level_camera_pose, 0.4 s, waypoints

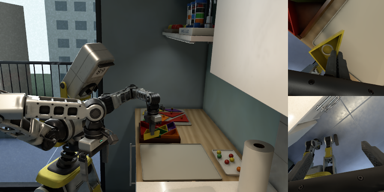R -154 463 718, 0 100 0, -39 0 -92, 110. L 59 583 1275, -1 100 3, 54 4 -84, 2. Base. Camera 697, 1 27 96, 100 -2 0
R462616429500600500461500408110 L515646569499600503554504416002 B500500500

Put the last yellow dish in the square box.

L514649590500600505512505401000
